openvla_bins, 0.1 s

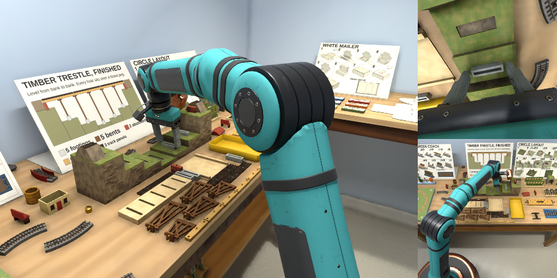R -134 7 1031, 11 85 52, -84 -20 50, 67. Base. Camera 445, -1 -92 -38

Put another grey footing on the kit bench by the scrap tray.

128 129 128 128 128 128 154 128 128 128
